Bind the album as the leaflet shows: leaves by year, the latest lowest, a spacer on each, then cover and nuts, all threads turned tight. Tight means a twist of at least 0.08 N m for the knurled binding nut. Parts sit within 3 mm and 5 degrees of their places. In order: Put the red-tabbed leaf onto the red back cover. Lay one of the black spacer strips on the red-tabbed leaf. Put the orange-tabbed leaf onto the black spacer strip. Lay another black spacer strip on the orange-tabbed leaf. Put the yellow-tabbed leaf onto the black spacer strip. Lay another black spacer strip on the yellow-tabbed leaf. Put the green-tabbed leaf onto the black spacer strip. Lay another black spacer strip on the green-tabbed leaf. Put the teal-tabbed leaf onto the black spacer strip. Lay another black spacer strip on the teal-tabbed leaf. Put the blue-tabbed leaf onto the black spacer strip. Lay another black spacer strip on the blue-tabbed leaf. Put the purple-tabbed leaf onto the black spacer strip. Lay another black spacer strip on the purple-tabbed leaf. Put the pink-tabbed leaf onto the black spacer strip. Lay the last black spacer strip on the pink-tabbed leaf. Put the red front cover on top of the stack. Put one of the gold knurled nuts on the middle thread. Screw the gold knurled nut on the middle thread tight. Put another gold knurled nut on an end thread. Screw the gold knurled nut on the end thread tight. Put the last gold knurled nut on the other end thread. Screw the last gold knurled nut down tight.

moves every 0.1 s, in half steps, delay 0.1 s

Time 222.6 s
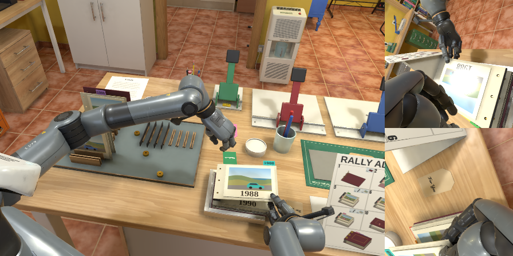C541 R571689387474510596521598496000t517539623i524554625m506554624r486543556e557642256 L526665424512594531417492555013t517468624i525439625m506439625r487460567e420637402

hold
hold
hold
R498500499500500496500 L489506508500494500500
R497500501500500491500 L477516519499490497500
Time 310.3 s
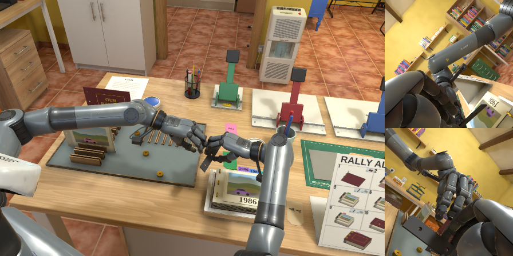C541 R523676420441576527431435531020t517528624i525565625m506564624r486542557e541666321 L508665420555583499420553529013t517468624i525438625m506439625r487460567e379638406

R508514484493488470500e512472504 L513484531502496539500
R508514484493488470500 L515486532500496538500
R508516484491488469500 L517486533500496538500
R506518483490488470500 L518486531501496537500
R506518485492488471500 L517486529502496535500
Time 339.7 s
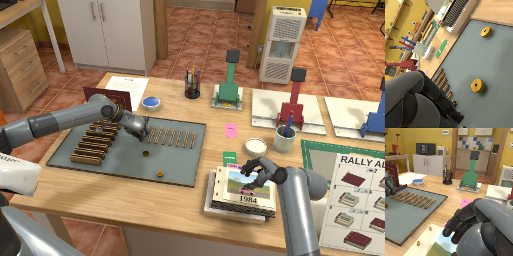C541 R549679400444582513503486599035t517521624i526573624m506573624r487540567e558659283 L451701471514594532401510512000t516460623i524447624m506447624r487459558e361649398

R472474524527476496500 L550450456494504486500r500499499e496486500
R475476523527476496500 L566472437492504480500e495498497
R476478521527476496500 L574482430491506478500e499510497
R477480519527474496500 L575482428492508476500e504514500
R479480519529476497500 L573478427491510473500
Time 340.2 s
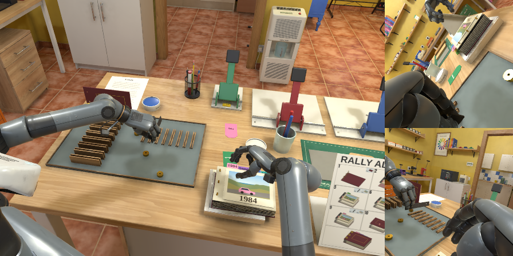C541 R542673406444581519482465592036t517521624i526573624m506573624r487540567e555664291 L465691458528592527404525515000t516460623i524447624m506447624r486458557e360647398

R479482519527476496500 L571476427492510471500
R478482516528476494500 L571472427493512470500
R478482516528476494500 L569470427495512470500
R479482519527476496500 L566468428495514470500e520530501
R478480520527476496500 L567468426493516470500
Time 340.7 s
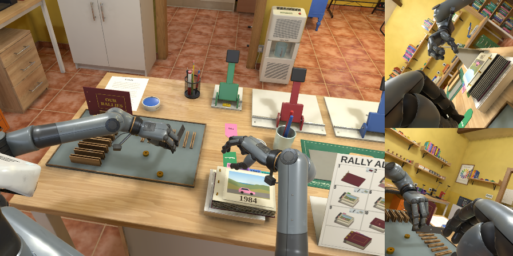C541 R536668412442577527458443570036t517521624i526573624m506573624r487540567e551668300 L487683436556582516417552522000t516460623i524447624m506447624r486458557e362654398

R477480519528476494500 L565466426493516470500
R476478521528476494500 L562466424495518470500
R474480520525478495500 L561464426495520470500
R474486520523480494500 L555470432495520475500
R479494519518484496500 L545486451498514483500
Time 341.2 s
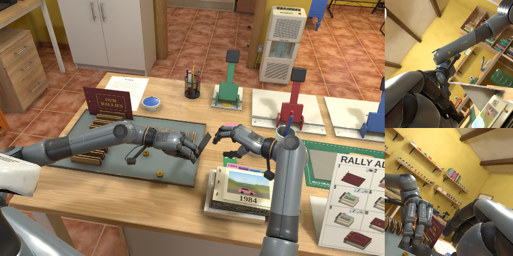C541 R529662417440572533442431543036t517521624i526573624m506573624r487540567e547667312 L505673416577564501439573531000t516460623i524447624m506447624r486458557e371667396

R484500514510490498500 L533500474500506491500
R490502506504496500500 L519502489500502496500
Le504500500
R498498499500500500500
L498500499
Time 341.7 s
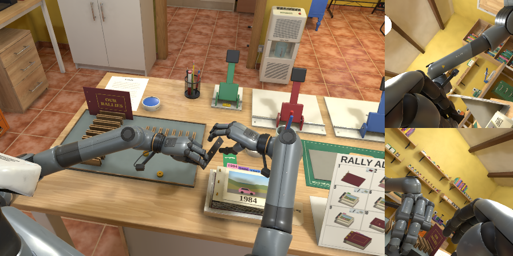C541 R526662420438571534438429534036t517521624i526573624m506573624r487540567e544666317 L511673411581559497445577533000t516460623i524447624m506447624r486458557e378673395

R500502500
R504510497502500501500
R507518495
R508526493504500502500
R505534496504500502500
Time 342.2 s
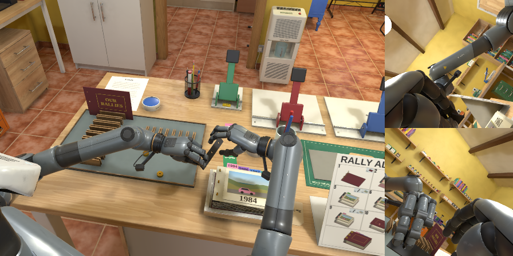C541 R527665419438570535438429533036t517521624i526573624m506573624r487540567e544666317 L511673411581559497445577533000t516460623i524447624m506447624r486458557e378673395

R491536504e496512494 Lt506469485
R478530511
R478522511
R485516508
R492508503
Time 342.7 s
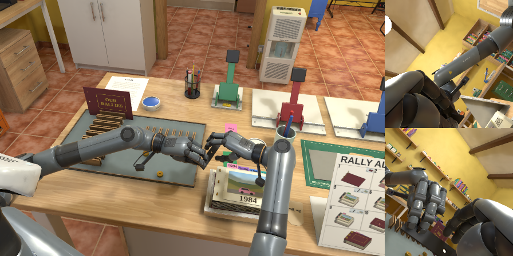C541 R524673421437569536439428533036t517521624i526573624m506573624r487540567e542670317 L511673411581559497445577533000t516460623i524447624m506447624r486458557e378673395

R497502501
hold
R500498500t500504500i500498500m500498500
Rt500506500i500496500m500495500
Rt500506500i500496500
Rt500505500i500496500m500495500
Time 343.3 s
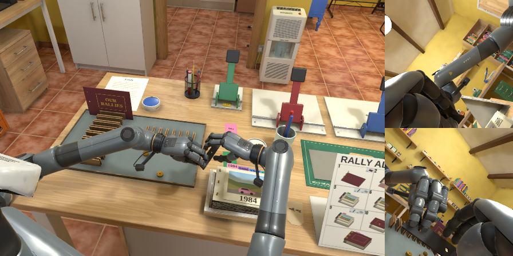C541 R523673421438569536439428533031t517524624i526571624m506571624r487540567e542670317 L511673411581559497445577533000t516460623i524447624m506447624r486458557e378673395

Rt500504500i500496500m500495500
Rt500504500i500496500m500495500
Rt500500499i500496500m500501500
Ri500495500m500501500
Rt500504499i500499500m500498499
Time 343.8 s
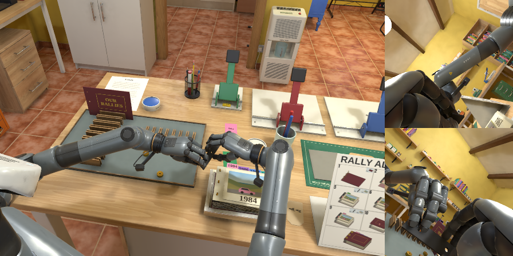C541 R523673421438569536439428533022t517527624i525566625m506566625r487540567e542670317 L511673411581559497445577533000t516460623i524447624m506447624r486458557e378673395

Rt501509499i500499499m500495499r500500499
Rt501513498i500497499m500494499r500500497
Ri500496499
Rt501510497m500495498r500500497
Rm500494498r500500497
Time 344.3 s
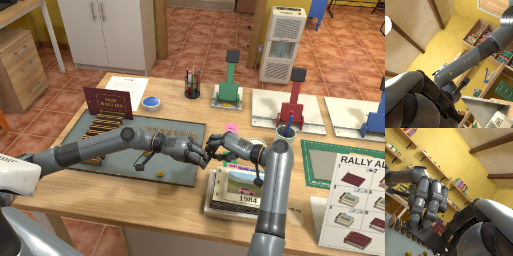C541 R523673421438569536439428533020t517529624i525565625m506566625r487541564e542670317 L511673411581559497445577533000t516460623i524447624m506447624r486458557e378673395

Rr500500497
hold
Rt501510498r500500497
Lt505476490i499513495m500512494
Lt501492497i500504498m500504498
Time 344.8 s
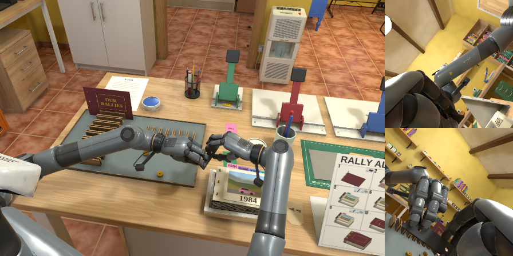C541 R523673421438569536439428533020t517529623i525565625m506565625r487541560e542670317 L511673411581559497445577533000t516460623i524447624m506447624r486458557e378673395

Rr500501498 Lt500501500i500500499m500499500
Lt500501500i500499500
Lt500501500i500498500m500498500
Rr500501499 Lt500502500i500498500m500498500
Lt500505500i501494500m500493500r500501501
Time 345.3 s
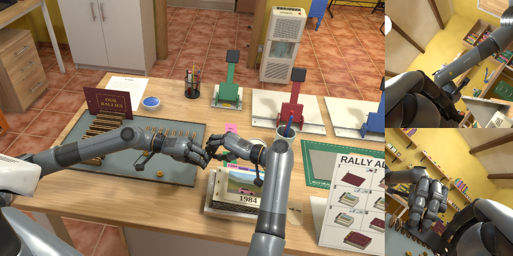C541 R523673421438569536439428533020t517529624i525565625m506565625r487542557e542670317 L511673411581559497445577533002t516463623i524444625m506445625r486458557e378673395

Lt500506500r500501505
Lt500503500r500502506
Lr500501506
Lr500501505
hold
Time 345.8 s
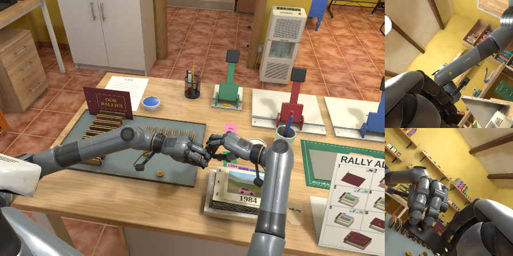C541 R523673421438569536439428533020t517529624i525565625m506565625r486542557e542670317 L511673411581559497445577533013t516468623i525439625m506438625r487460563e378673395

Lr500500502
hold
hold
L488490505500500504500
L478478511499500511500
L480472521500498522500e483430529
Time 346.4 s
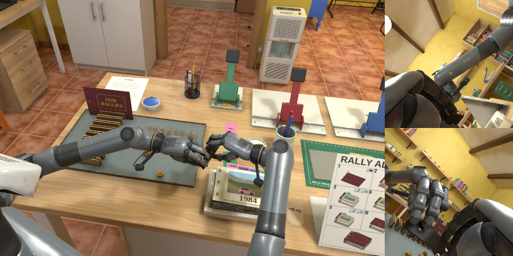C541 R523673421437569536439428533020t517529624i525565625m506565625r486542557e542670317 L510672411580560497444576533013t516468623i525438625m506438625r487460566e377672395

R500500500501500498500 L488472528501496532500e494406538
R502502496500498496500 L496474534501494537500e511408535
R504506493497496489500 L502478535500494538500e524420528
R505510491494492481500 L505480534500494538500e533426524
R504512488491488473500 L508482533500494538500
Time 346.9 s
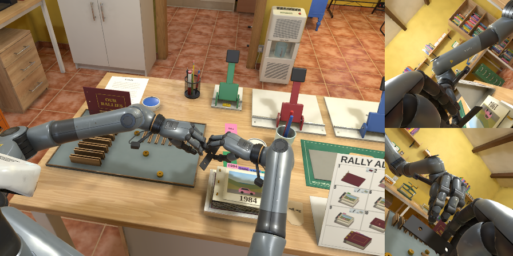C541 R523674421440572534435431532020t517529624i525565625m506565625r486542557e542669317 L508666418560580499424558531013t516468623i525438625m506438625r487460566e378651404

R505514487490486470500 L510484532500496538500
R507516486489486469500 L515484532500496538500
R507518486489486469500 L517486533501494537500
R507518486489484469500 L517486533503494538500
R506518485489486469500 L516488531501494537500
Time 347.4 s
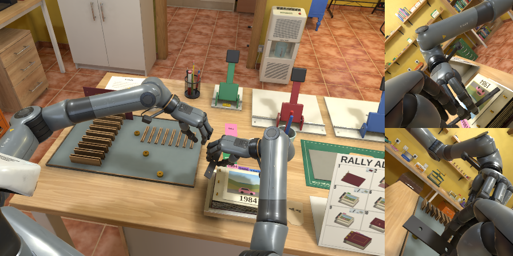C541 R526679417458588521416454528020t517529624i525565625m506565625r486542557e544662320 L510662427529596500408528527013t516468623i525438625m506438625r487460566e393636407

R506518485489486469500 L517488529501494537500
R506522485489486469500 L513490523501496528500
R507524486490486470500 L508492515502498519500
R505530487490486472500
R502532487490488475500
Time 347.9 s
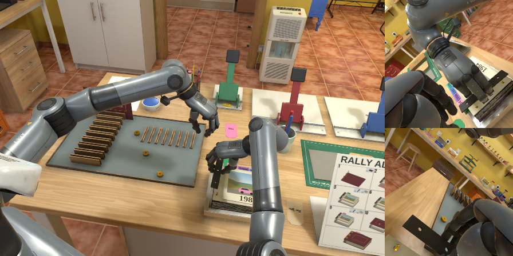C541 R529685412483598507404482520020t517529624i525565625m506565625r486542557e544657323 L513660434501600500403501524013t516468623i525438625m506438625r487460566e412627405

R499526493495494484500
R500516496497496492500
R501508498
R500502500500500500500
hold
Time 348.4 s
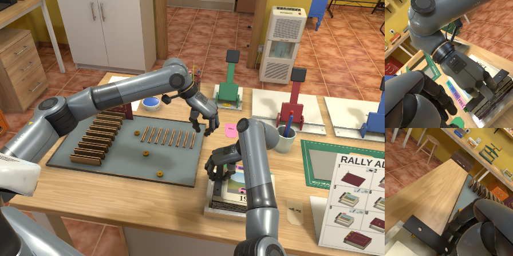C541 R529691410496600501401495514020t517529624i525565625m506565625r486542557e543657324 L513660434500600500403500524013t516468623i525438625m506438625r487460566e412627405

hold
R499504497502502501500t502509498m500494497r500501500
R499508497
R500508500
R499508502502500501500
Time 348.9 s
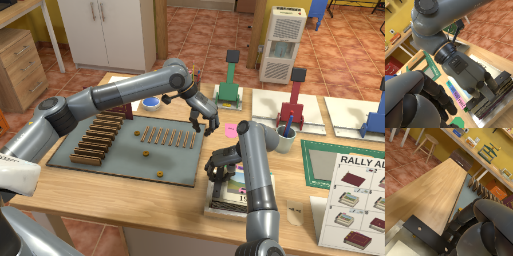C541 R529692410495600502401495515019t518529624i525565625m506564624r486543556e543658323 L513660434500600500403500524013t516468623i525438625m506438625r487460566e412627405

R497508501
R500508500
R501508498
R501510498t499509498
hold
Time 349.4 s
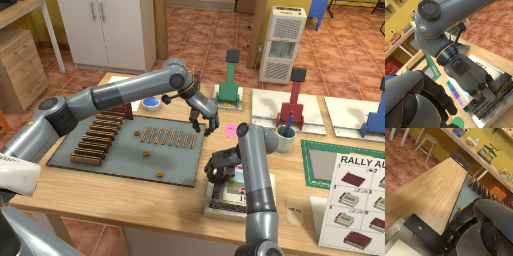C541 R529694410495600503401494515019t518529624i525565625m506564624r486543556e543659323 L513660434500600500403500524013t516468623i525438625m506438625r487460566e412627405

hold
L502500501
hold
hold
R500502500
R500496500
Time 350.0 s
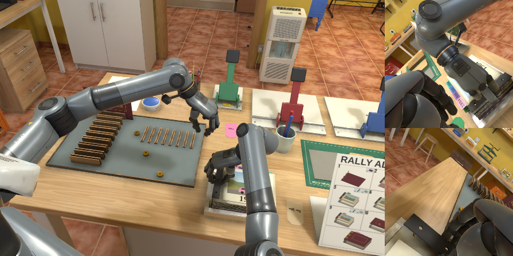C541 R529694410495600503401494515019t517529624i525565625m506564624r486543556e543659323 L513660434500600500403500524013t516468623i525438625m506438625r487460566e413627405

R500488500
R500482500
R500484500
R500488500
hold
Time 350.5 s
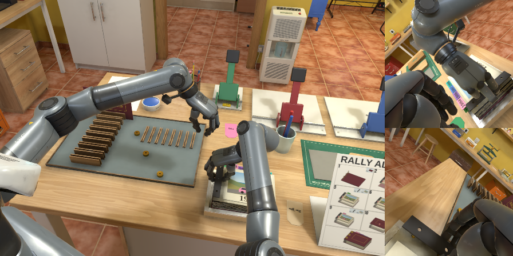C541 R529692410495600503401494515020t517528624i525565625m506564624r486543556e543658323 L513660434500600500403500524013t516468623i525438625m506438625r487460566e413627405

hold
hold
R500502500496498495500
R499506502492496494500
R499510502492496494500
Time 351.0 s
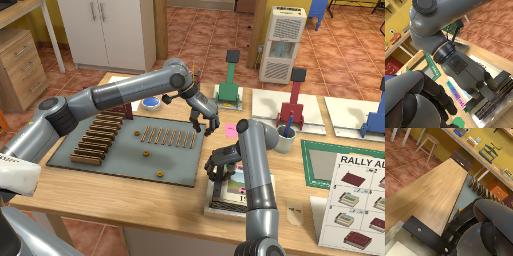C541 R529691410497600501401497514020t517528624i525565625m506564624r486543556e543657324 L513660434500600500403500524013t516468623i525438625m506438625r487460566e413627405

R499512502
R500510500498500499500
R500508500
R498508499
R498508499
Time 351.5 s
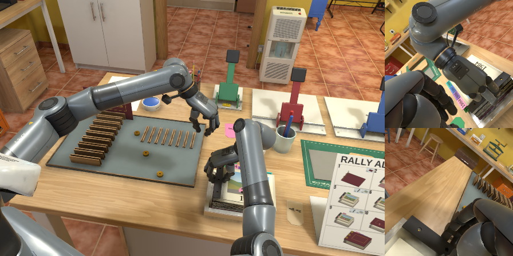C541 R529694410499600497401499513020t517528624i525565625m506564624r486543556e542657326 L513660434500600500403500524013t516468623i525438625m506438625r487460566e413627405

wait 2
R500502500
R500496500
R500488500
R500482500
R500482500
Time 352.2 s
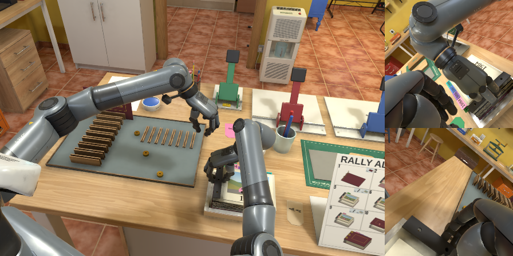C541 R529693410499600498401499513020t517528624i525565625m506564624r486543556e542657326 L513660434500600500403500524013t516468623i525438625m506438625r487460566e413627405

R500488500e504488500
Rt501510498i500496499m500496499
R501500498
hold
hold
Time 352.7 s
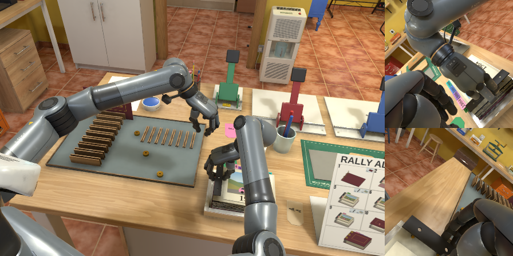C541 R529691410499600498401499513020t517529624i525565625m506565624r486543556e542655326 L513660434500600500403500524013t516468623i525438625m506438625r487460566e413627405

R500504500502500501500
R500508500504500502500
R501510498
R501510498502502501500
R498508499
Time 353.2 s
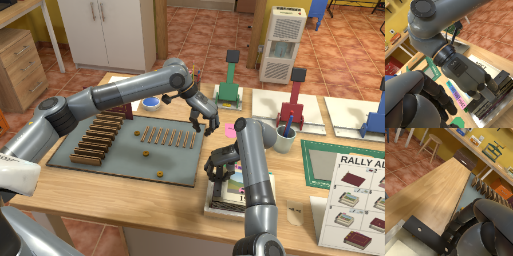C541 R529692410498600499401498513020t517529624i525565625m506565625r486543556e543656325 L513660434500600500403500524013t516468623i525438625m506438625r487460566e413627405

R498508499
R500508500
R500508500
R500506500
hold
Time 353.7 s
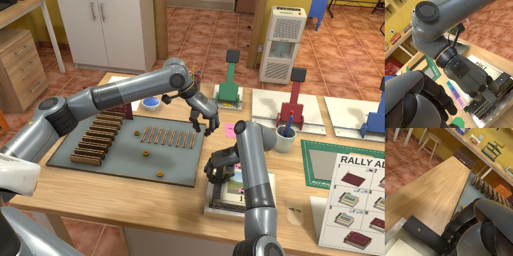C541 R529694410498600500401498514020t517529624i525565625m506565625r486543556e543657324 L513660434500600500403500524013t516468623i525438625m506438625r487460566e413627405

hold
R500502500
R500498500
R500490500
R500482500
R500482500
R498488499
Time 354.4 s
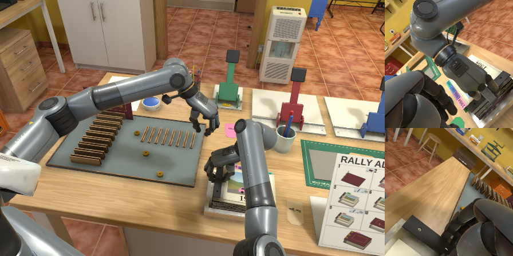C541 R529692410498600500401498514020t517529624i525565625m506565625r486543556e543657324 L513660434500600500403500524013t516468623i525438625m506438625r487460566e413627405

R500494500
hold
R500498500
hold
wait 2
R503506499502500501500
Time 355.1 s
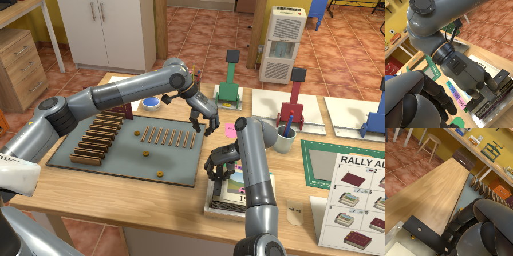C541 R529691410498600500401498514020t517529624i525565625m506565625r486543556e543656325 L513660434500600500403500524013t516468623i525438625m506438625r487460566e413627405

R503510499
R503512499
R500510500
R500510500
R500508500
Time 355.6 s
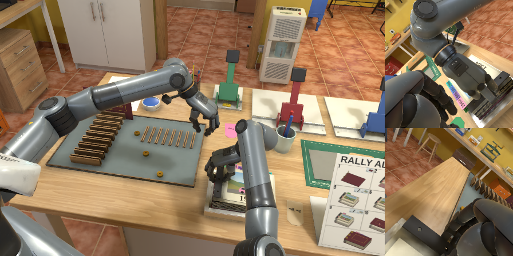C541 R529693410497600500401497514020t517529624i525565625m506565625r486543556e543657324 L513660434500600500403500524013t516468623i525438625m506438625r487460566e413627405

hold
hold
hold
Rt500505499i500498499m500497499 L493500510500494500500
R500502500t500501500i500499500m500499500 L482498522500488500500
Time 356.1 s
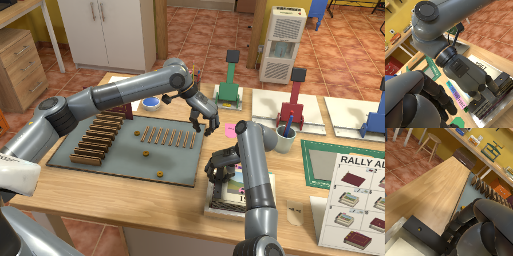C541 R530694410497600500401497514020t517529624i525565625m506565625r486543556e543657324 L513660434500600500403500524013t516468623i525438625m506438625r487460566e413627405

Rt500499500i500501500m500501500 L466496541499480502500
R498500499t500498500i500502500m500502500 L451494556499472502500e459490506
R501494498500502500500t500498500i500502500m500502500 L444494566500466500500e452488507
R504486497499506502500t500497500i500503500m500503500 L440494568500464500500e453492505
R510480494495516506500t500493500i501507500m500507500r500498504 L437498566499464502500e456496502
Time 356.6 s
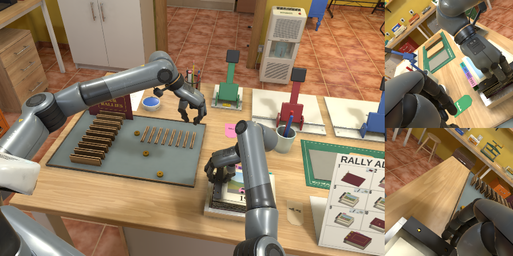C541 R530693410497600500401497515025t517526624i525567625m506567625r486543556e543657324 L501659448499600499400499499013t516468623i525438625m506438625r487460566e404625406

R518476491491528509500i500505500m500505500r500497506 L436498564499464502500e459494501
R521480490490534511500r500498507 L433498565500464500500
R521484490491534513500t500499500r500499505 L431498564500464500500
R520488488491534513500r500500504 L427502564502464501500
R520490488489536512500 L425506563502464501500
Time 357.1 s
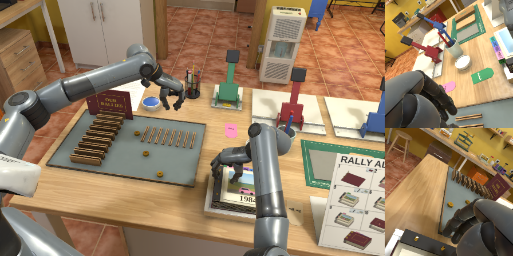C541 R534688407487599495409490541036t516520624i526573625m506573625r487540564e546658319 L483658466499600498406498466013t516468623i525438625m506438625r487460566e393624407

R520492488489536512500 L424508560500464500500
R522492489490536511500r500500501 L422508559500466500500e464494495
R522494489490534511500 L421508558500466500500
R522494489491534513500e517502464 L419506557502464501500
R520494488491536513500 L419506557503464499500
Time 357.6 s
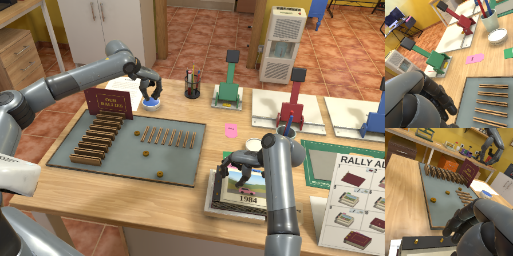C541 R539686404474596492430486570036t516520624i526573625m506573625r487540567e551660310 L461661482499600497422498437013t516468623i525438625m506438625r487460566e383624406

R520496488489534512500 L420502555503464499500
R520496488490534511500 L418502555503464499500
R520496488490536511500 L417502552503464499500
R520498488489536512500 L415500551505464498500e479494496
R520498488491534513500 L416496549505464498500e480492492
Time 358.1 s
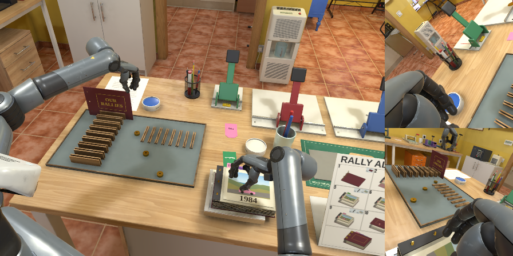C541 R544685401460592494458488590036t516520624i526573625m506573625r487540567e554662300 L439662497501600499448499414013t516468623i525438625m506438625r487460566e376625404

R520496488492534512500 L418494546505466498500
R521496486490534511500 L417498543505466498500
R521498486489534512500 L419502544507466499500
R520498488489534512500 L424510542507468499500
R520498488490534511500 L449518530504478500500
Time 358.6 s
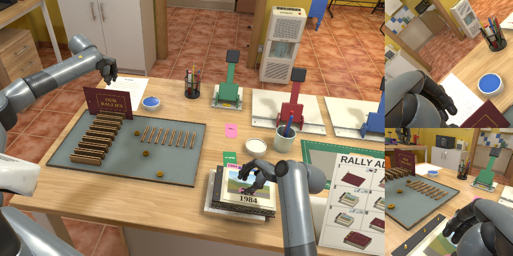C541 R550684398449586501491493599036t516520624i526573625m506573625r487540567e556662289 L416661509502600504478504402013t516468623i525438625m506438625r487460566e372624403

R518498487490534511500 L474520516502488501500
R514500489493526510500 L490512506
R510500494496516507500 L497504501
R504500497499508502500
R501500498
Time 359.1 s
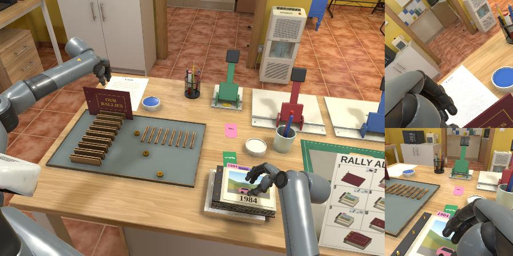C541 R553683396443582509515500599036t516520624i526573625m506573625r487540567e557661282 L411665513502600505486505401013t516468623i525438625m506438625r487460566e372626403

R500500500
hold
hold
R497500501501494498500
R492500503505484496500
R488502505506476492500
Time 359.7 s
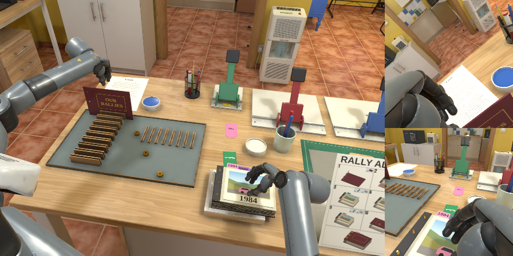C541 R553683396444583508512499599036t516520624i526573625m506573625r487540567e557661282 L411665513501600505486505401013t516468623i525438625m506438625r487460566e372626403

R486504506508470488500
R486504506510468489500
R484504505510466489500
R487502504511466488500
R487504504511466488500
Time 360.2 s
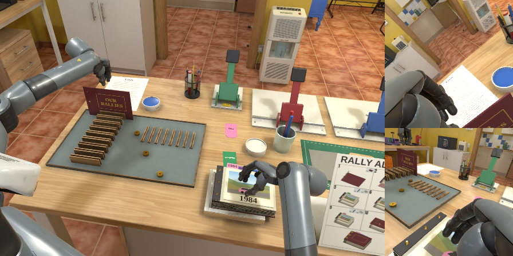C541 R549685397452588499482491598036t516520624i526573625m506573625r487540567e556663288 L411665513501600505486505401013t516468623i525438625m506438625r487460566e372626403

R484504505508466488500
R484504505508468488500
R484502505510468489500
R484502505510468489500
R484504505508466488500
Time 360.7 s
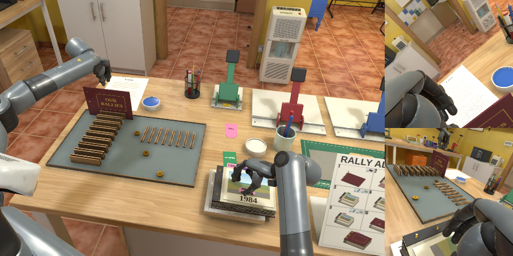C541 R545686398463593494452486586036t516520624i526573625m506573625r487540567e555663297 L411665513501600505486505401013t516468623i525438625m506438625r487460566e372626403

R485504503508466488500
R484504505510466489500
R485504503511468488500
R485504503511468488500
R485506503508468488500
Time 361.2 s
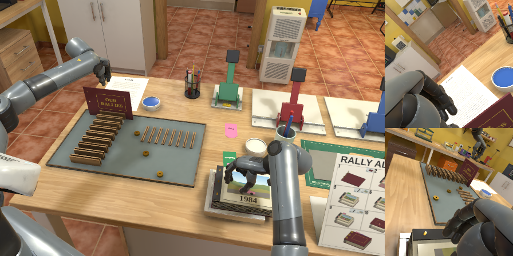C541 R542687399476597493426486566036t516520624i526573625m506573625r487540567e552662305 L411665513501600505486505401013t516468623i525438625m506438625r487460566e372626403

R484506505508466488500
R484506505510466489500
R483506502510468489500e494492520
R486508502508468488500e495488518
R485510503509466487500
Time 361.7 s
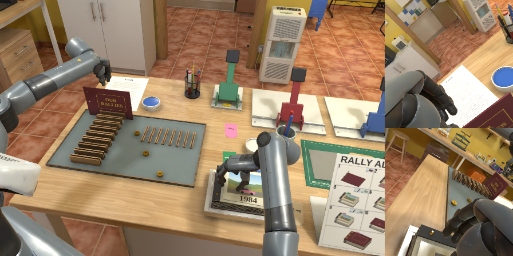C541 R538689401488599496408491538036t516520624i526573625m506573625r487540567e550660311 L411665513501600505486505401013t516468623i525438625m506438625r487460566e372626403

R485514503510468489500
R487516503506476492500
R493516501505484494500
R496516500504490497500
R498514499
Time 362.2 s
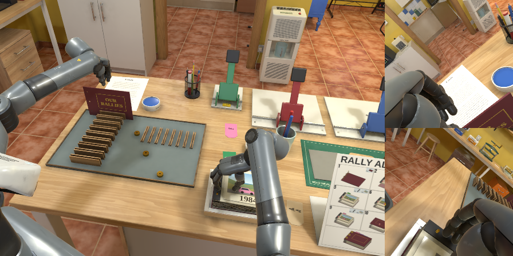C541 R535693402497600501401497515036t516520624i526573625m506573625r487540567e548659315 L411665513501600505486505401013t516468623i525438625m506438625r487460566e372626403

R500510500
R501506503t500500499
R501508503
R501508503t500501499
hold
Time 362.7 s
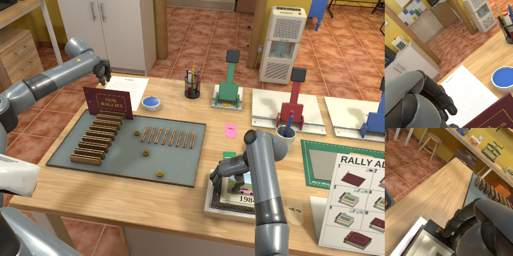C541 R535695402497600501401497515036t517520623i526573625m506573625r487540567e548660316 L411665512502600505486505401013t516468623i525438625m506438625r487460566e372626403

R500502500500502500500
R503494499499506502500
R505484498495512504500
R510476498494520508500t500500501
R513476496492528512500
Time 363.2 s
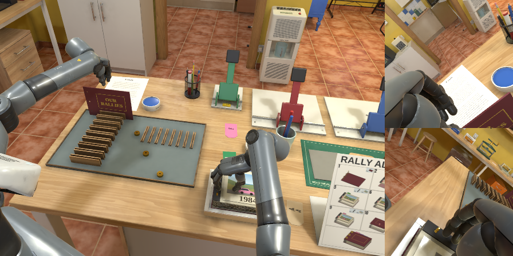C541 R536693402495600499402496521035t517521623i526573625m506573625r487540567e548660315 L411665513501600505486505401013t516468623i525438625m506438625r487460566e372626403

R516482495492534512500
R518486496490534511500
R516488495489534512500
R515490497489534512500
R515490497492534512500
